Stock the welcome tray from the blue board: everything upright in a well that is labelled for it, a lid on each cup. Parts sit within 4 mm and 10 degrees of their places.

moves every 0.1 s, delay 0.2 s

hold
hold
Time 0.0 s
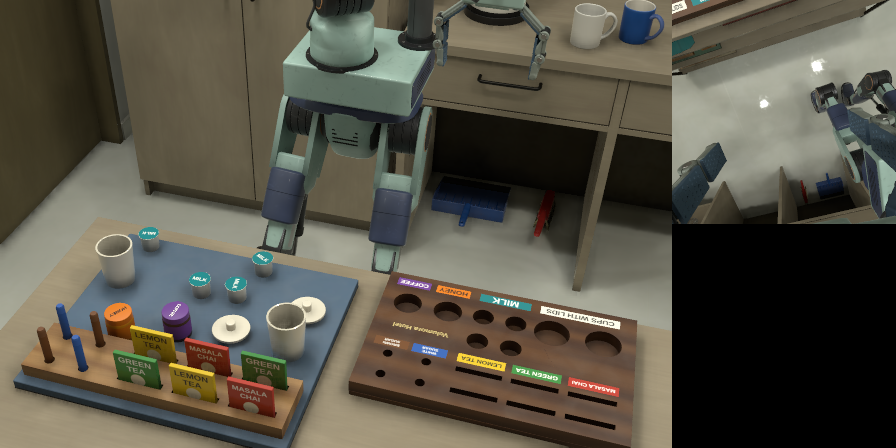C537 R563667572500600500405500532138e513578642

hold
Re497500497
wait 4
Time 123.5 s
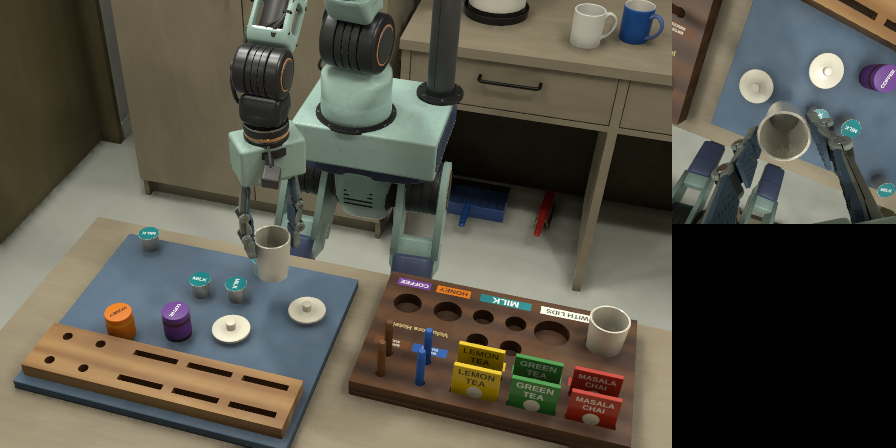C537 R483703506499600500408499462056e502580574

R553500490
R553500489
R553500489
R554500489500500499500
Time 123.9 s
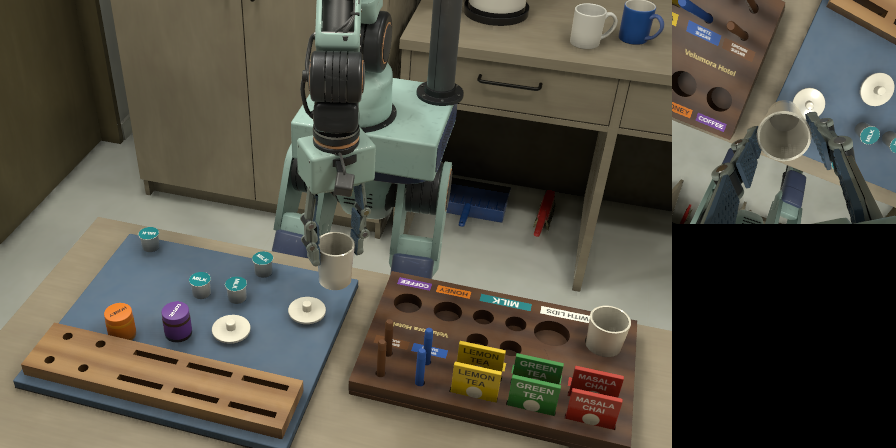C537 R504703502499600500408499462056e506580573

R553501490
R554502489
R554502489
R554502489
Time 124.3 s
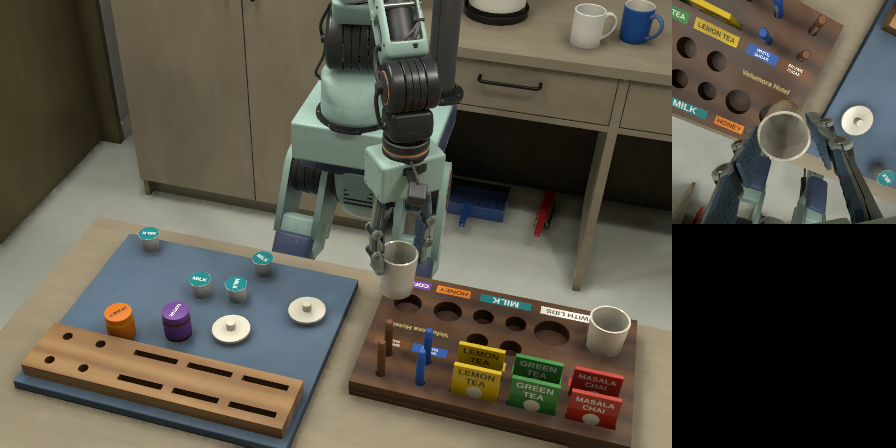C537 R530704496499600500408499462056e513583565

R554503490500500499500
R554504489
R553506489
R552507490
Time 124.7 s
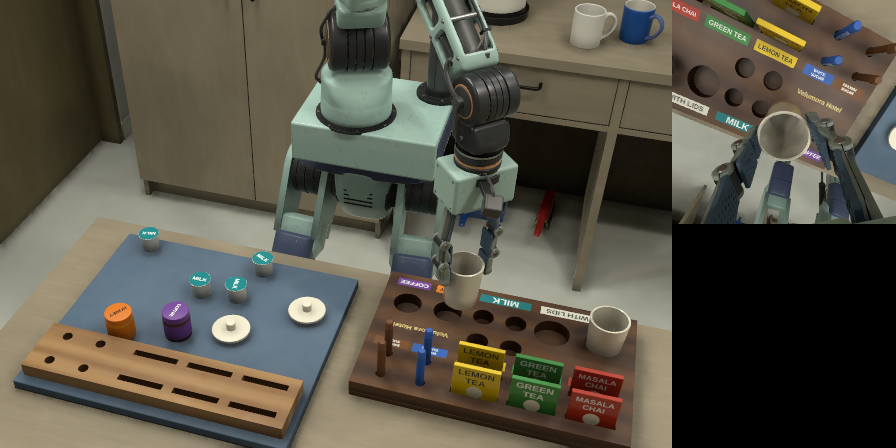C537 R551705492499600500408500462056e519587558

R548509490
R540511492
R530512494
R518511496
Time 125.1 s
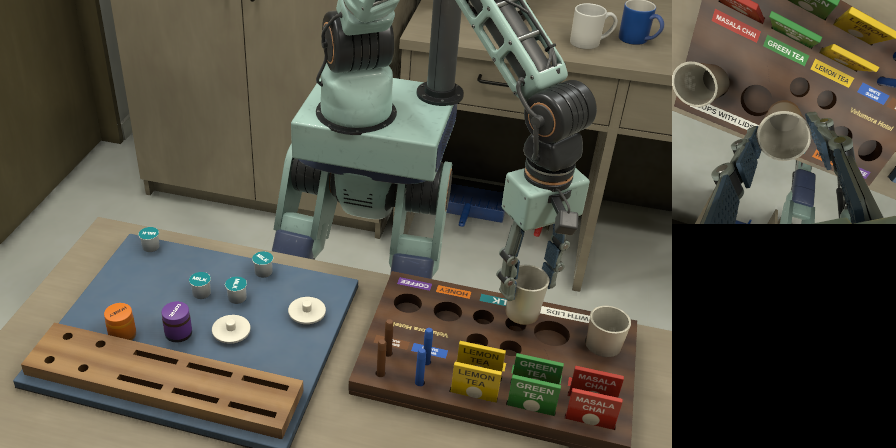C537 R573708487499600500408499462056e529594548

R509510498
R503506499
hold
hold
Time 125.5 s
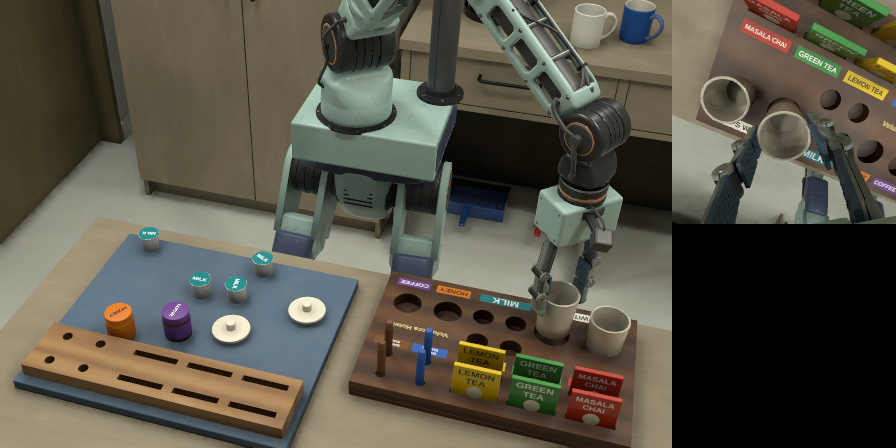C537 R583713485500600500408500462056e534599544

hold
R499501501
R499503501
R499504501499500500500
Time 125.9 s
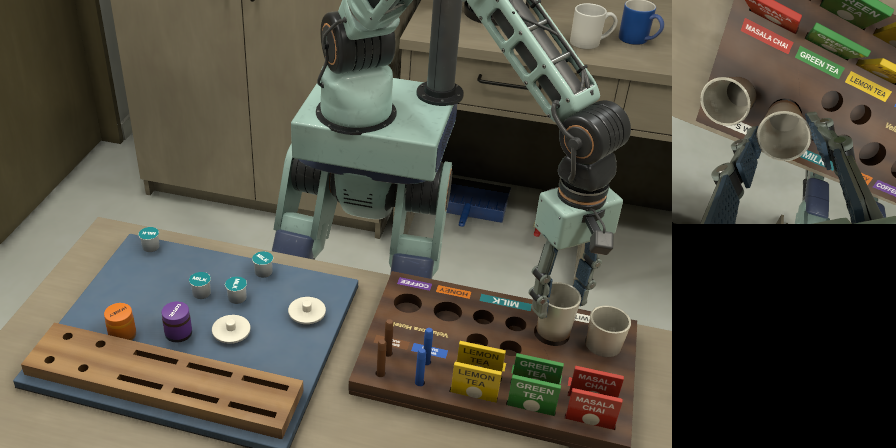C537 R583714485500600500408500462056e535599544

R500505501
R500505500
R500506500
R500505500
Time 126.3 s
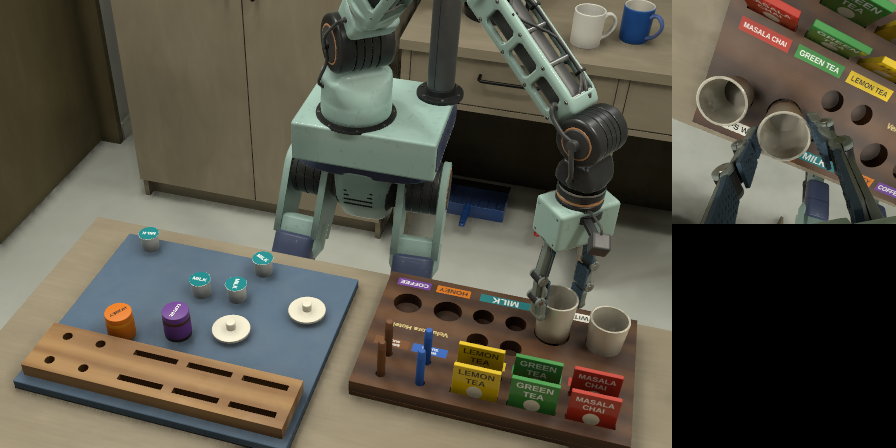C537 R582715485500600499408499462056e535599544

R500505500
R500505500
R500506500
R500505500
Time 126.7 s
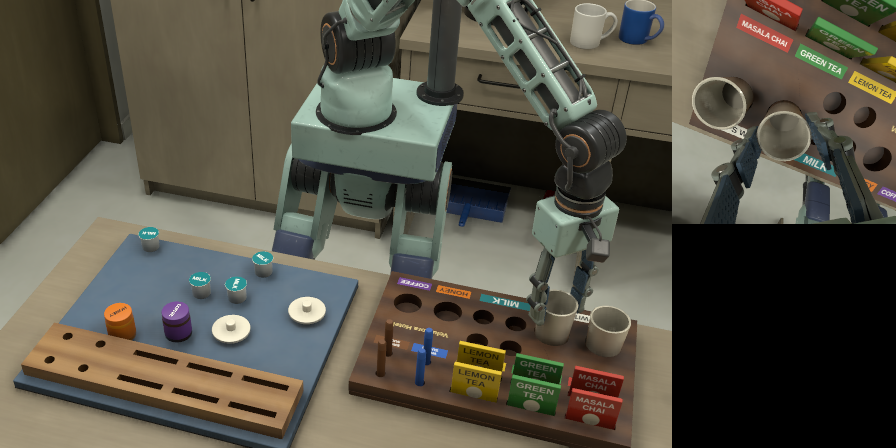C537 R582718485500600499408499462056e535600543

R500504500
hold
hold
R500501500500500500514
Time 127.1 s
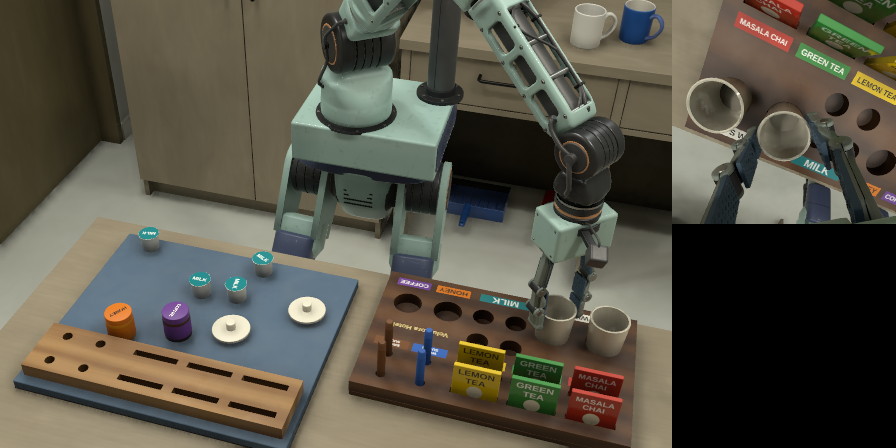C537 R582720485500600499408499462056e536601542

hold
hold
hold
R500499501
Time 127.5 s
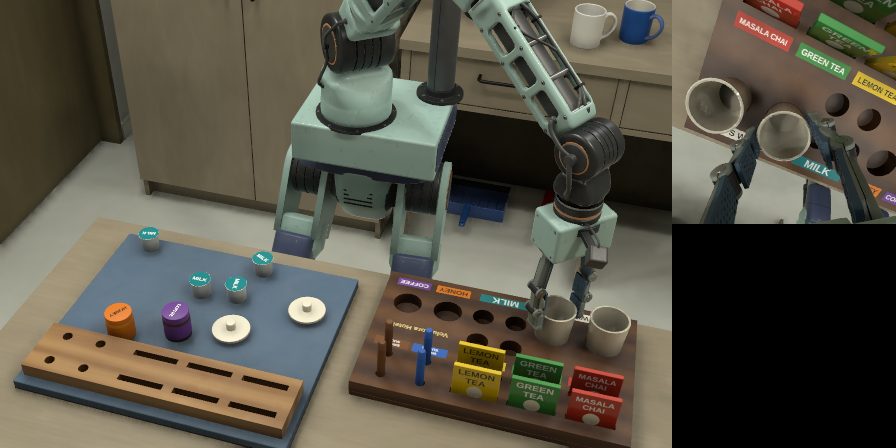C537 R583720485500600499408499462063e536601542

R500492500
R499484500
R487478500
R472477501
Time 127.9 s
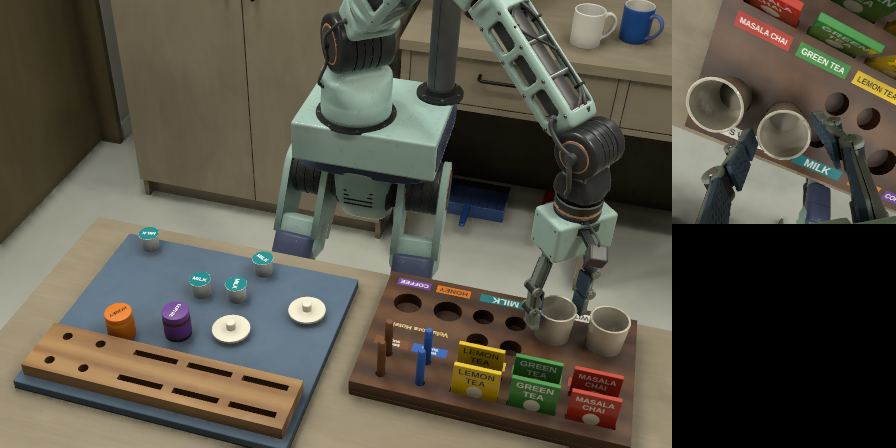C537 R582719485500600499408499462070e535601543

R458482501
R450489501
R446494501
R445496502
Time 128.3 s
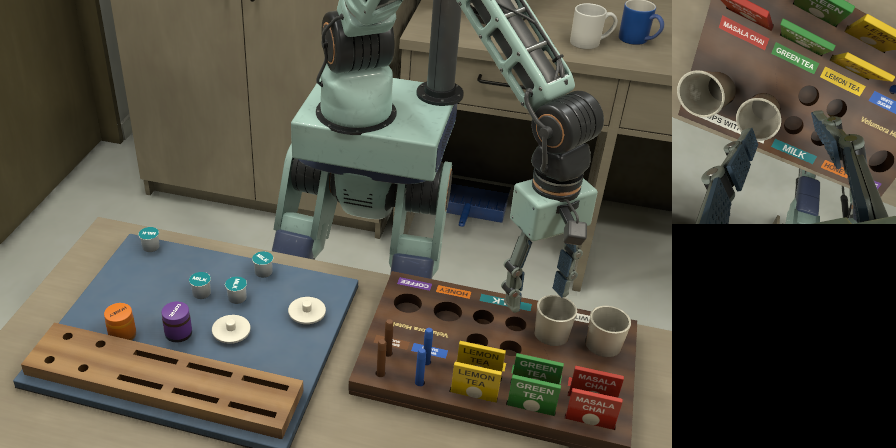C537 R571710485500600498408500462070e528594548

R445497502
R446498502
R445499501
R444499501
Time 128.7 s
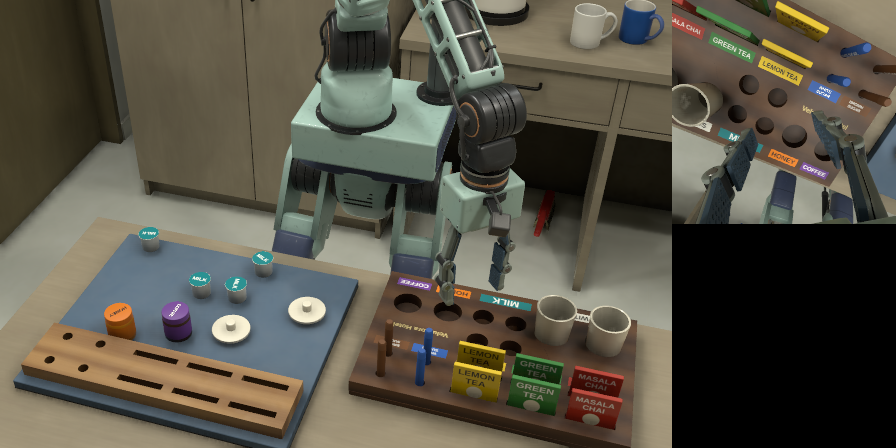C537 R547708487501600499408500462070e517589554

R446500501
R446500502
R445501502
R444501501
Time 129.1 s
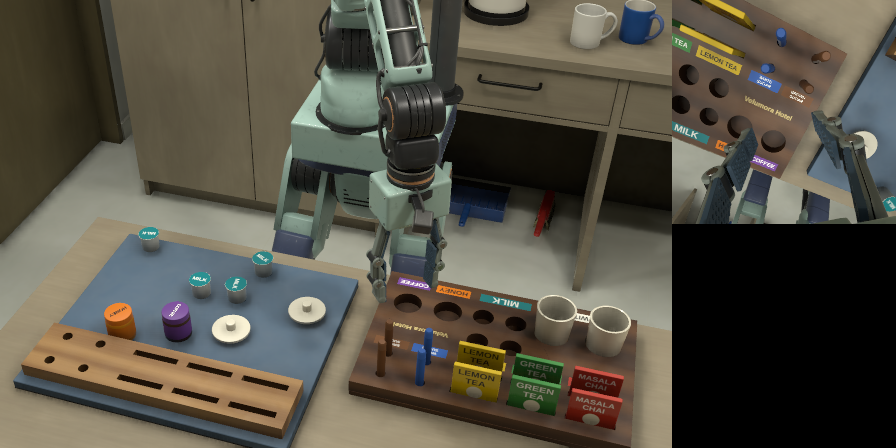C537 R523707487501600499408500462070e509586558

R445503501
R446504501
R446505501
R446507502
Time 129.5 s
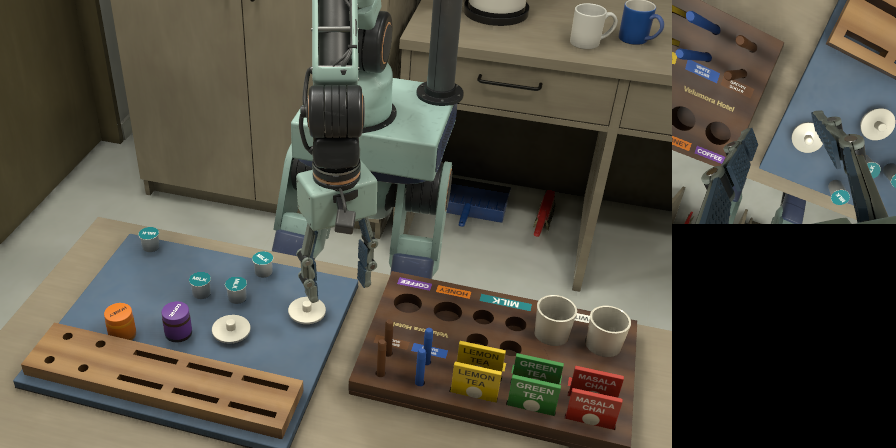C537 R498708489501600499408500462070e501586560

R447511502
R450514501
R460518501
R471520500
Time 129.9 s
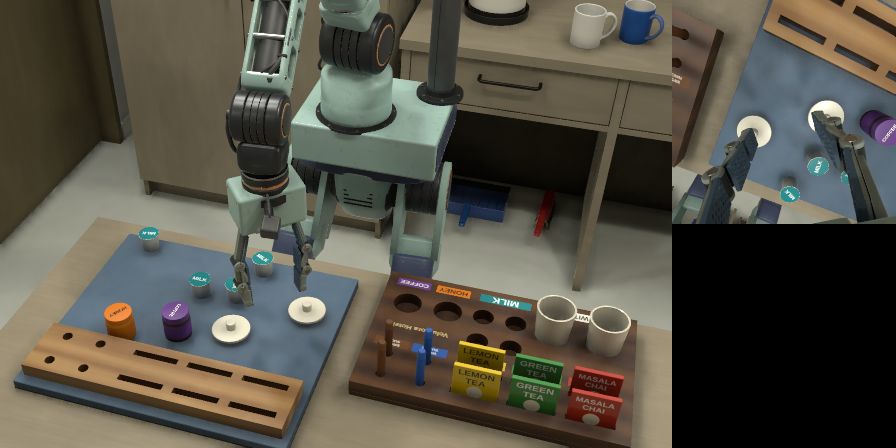C537 R475711490501600500408501462070e492589558

R484518500
R492514500500500501500
R498507500
R500502500
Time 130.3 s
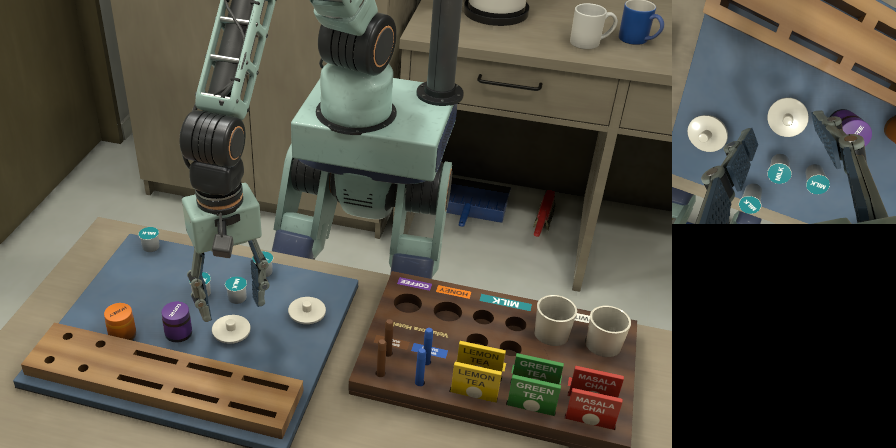C537 R461720490501600500408501462070e484594553

hold
hold
R500507499500500500462
R500514498
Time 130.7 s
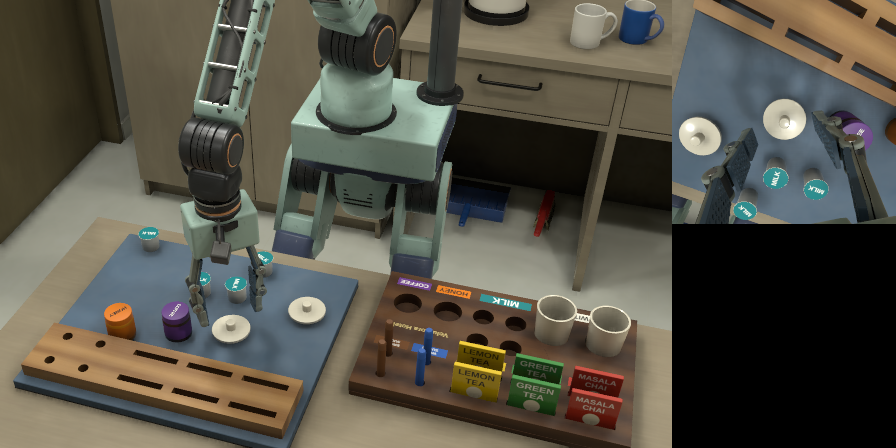C537 R461721490500600500408500462070e484594553

R499516498
R499512499
R500507500
hold
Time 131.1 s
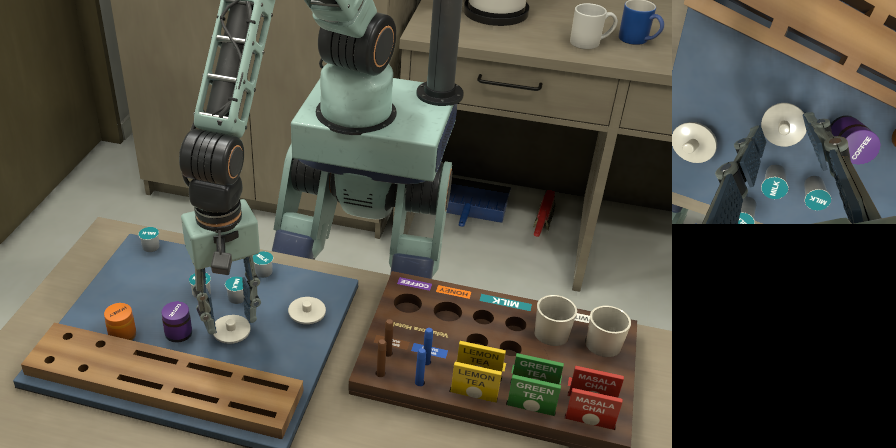C537 R461726490500600500408500461043e483596550

hold
R500500501500500500477
hold
hold
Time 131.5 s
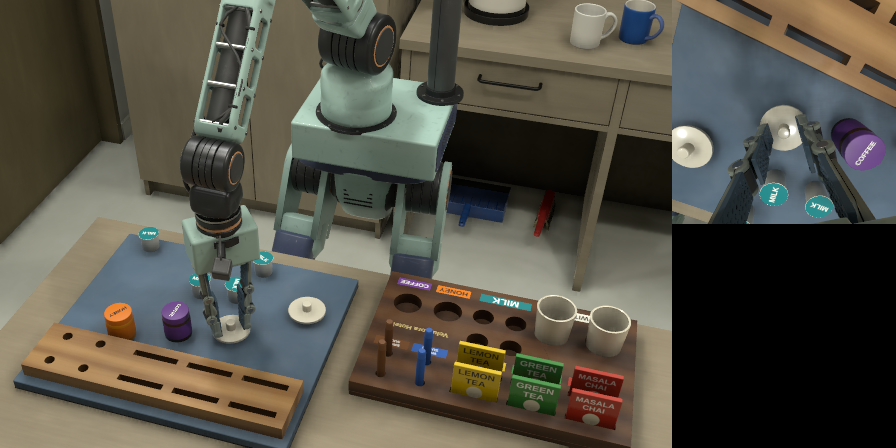C537 R461728490500600500408500462032e483597549

hold
hold
hold
R500498499
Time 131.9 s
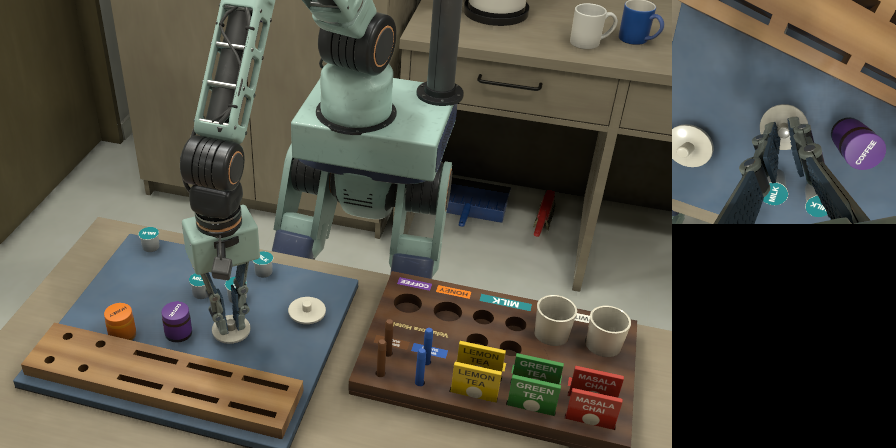C537 R461728490500600500408500462014e483597550

R501491499
R503482500
R512472500
R523467499
R535468498
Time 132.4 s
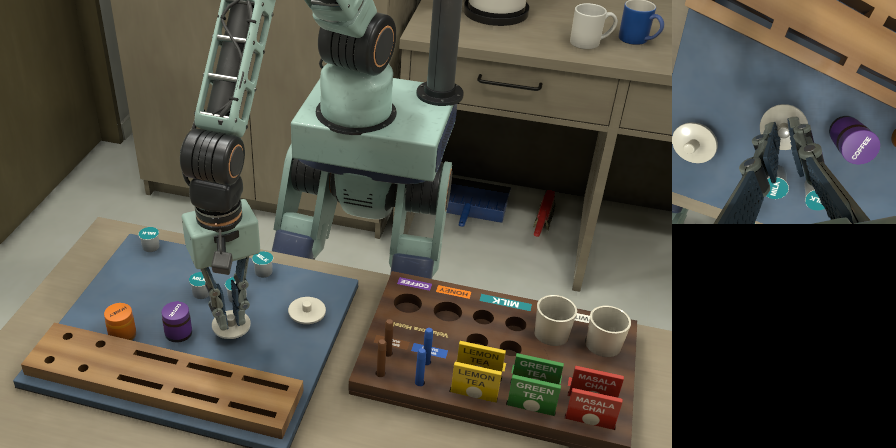C537 R461724489500600500408500462014e484595551

R544474498
R549481497
R552485497
R552489497
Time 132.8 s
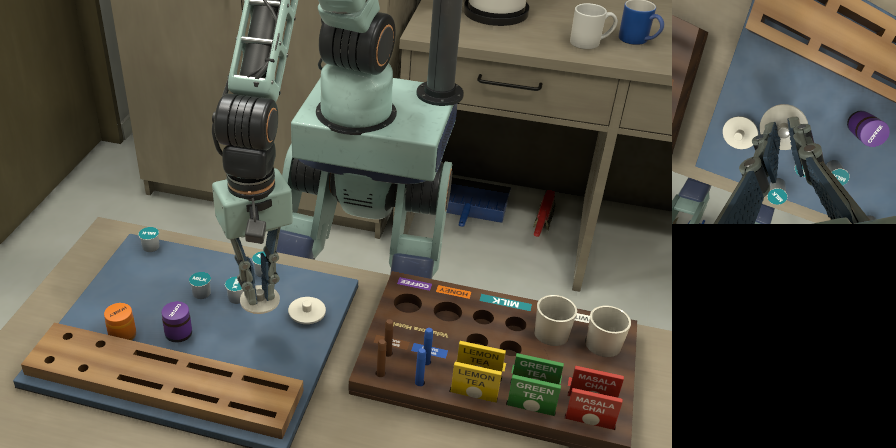C537 R478709488500600499408499462014e495587559

R552492497
R553494497
R552495497
R554496496
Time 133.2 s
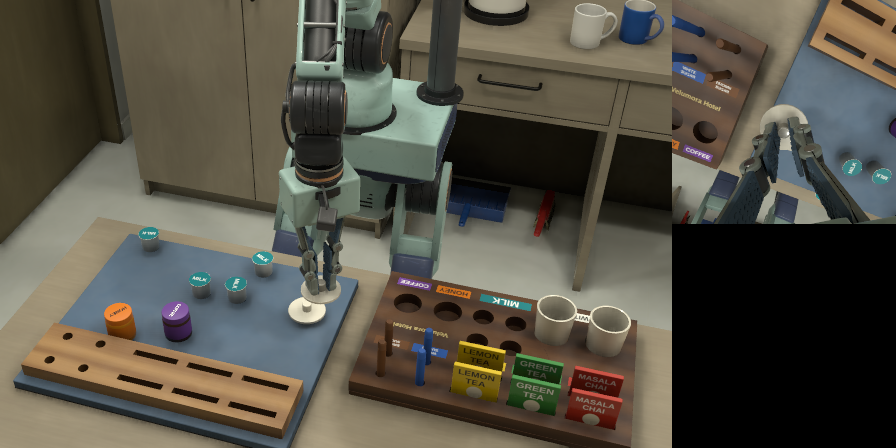C537 R498705487500600500408499462014e502586560

R553498496
R552499497
R553499497
R554500497
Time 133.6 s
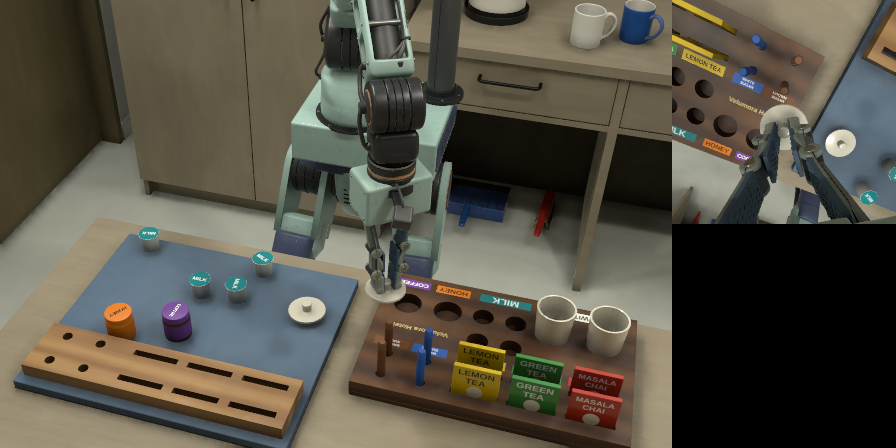C537 R524703485499600500408499462014e511587557

R553501496
R553501496
R553501497
R554501497500500499500
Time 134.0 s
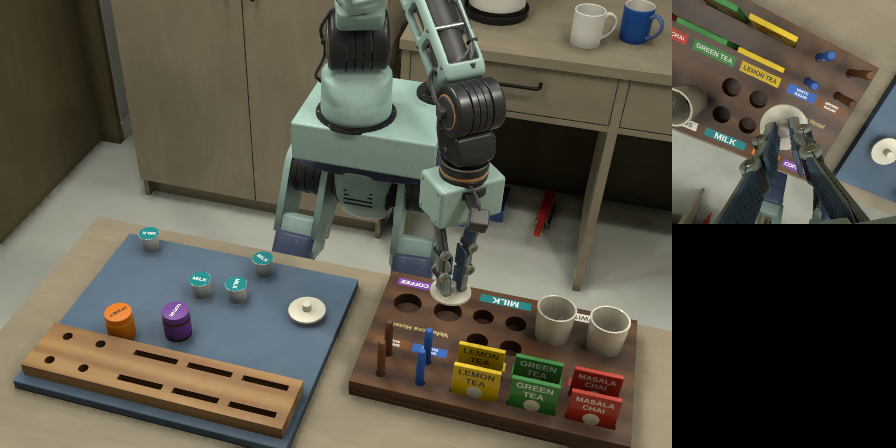C537 R545704483499600500408499462014e517589554

R553501497
R553502496
R553503497
R551505497
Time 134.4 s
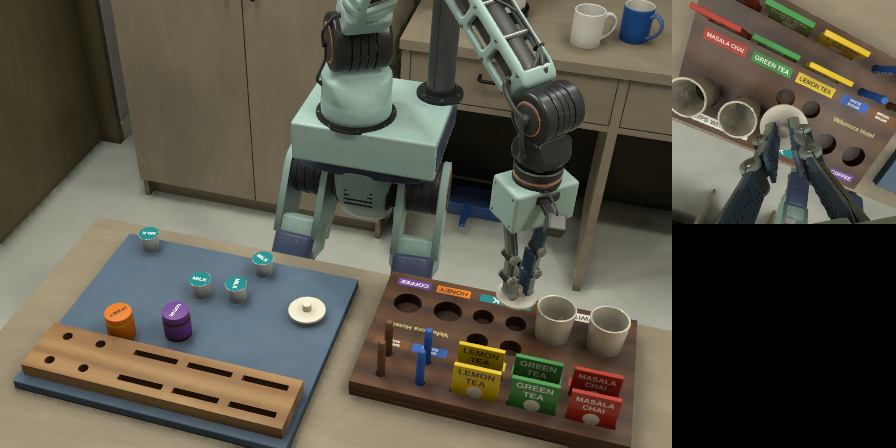C537 R568704482500600500408500462014e527594548

R547506497
R539507497
R530507498500500499500
R519508499
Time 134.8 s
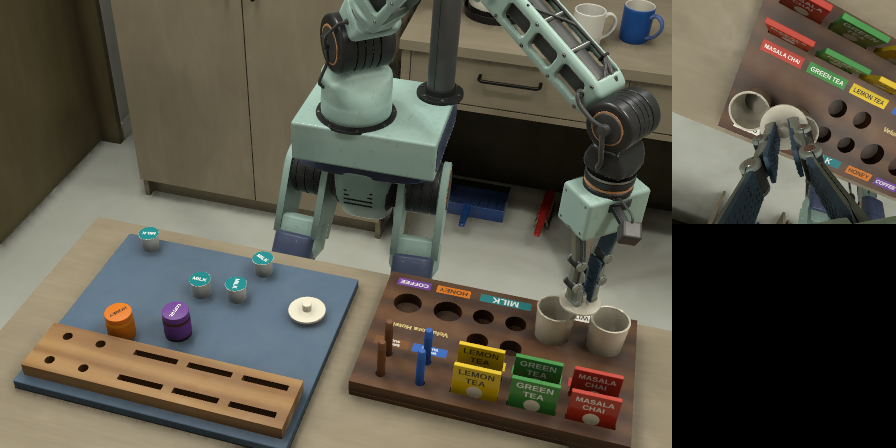C537 R591706480499600500408499462014e539603542

R511508499
hold
R501501500
hold
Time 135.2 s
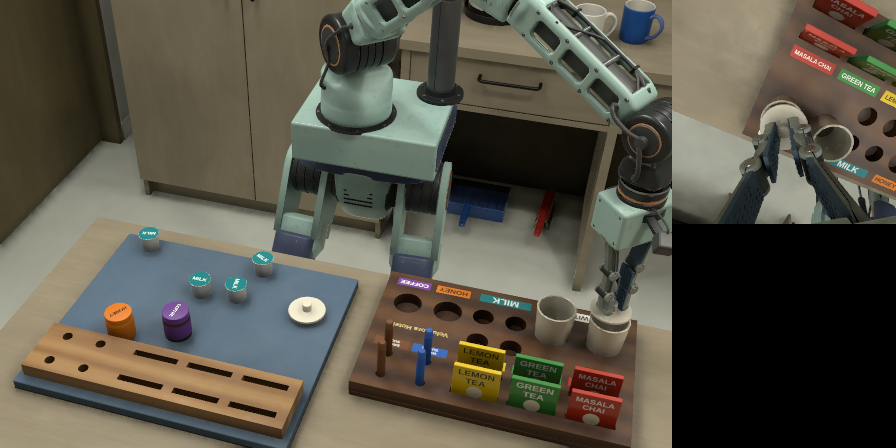C537 R601710479500600500408500462014e545608539

hold
hold
R500501500499500500500
R500503501498500500500
R500504501
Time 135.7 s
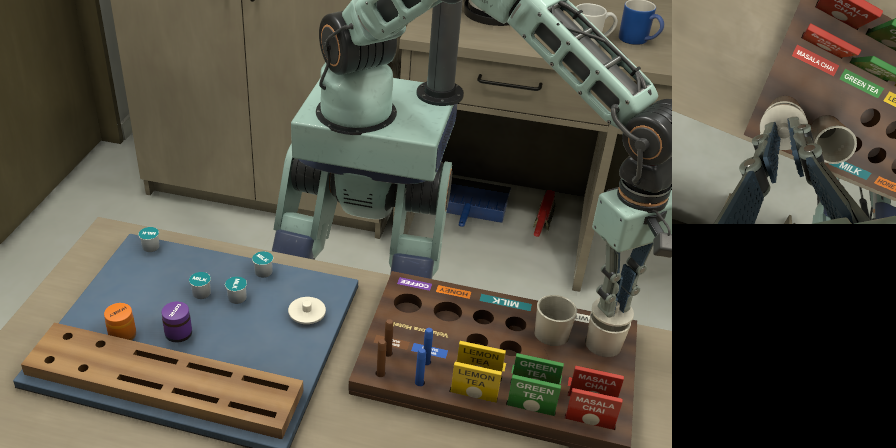C537 R601710479500600500408500462014e545608539

R500505500
R499506500
R499506500
hold
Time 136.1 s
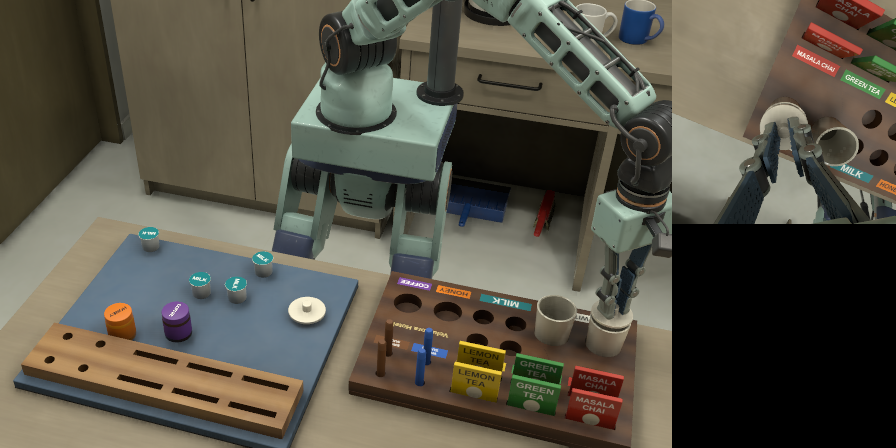C537 R601712479500600498408500462014e545608540

R500501500
hold
hold
R500500500500500500518
hold
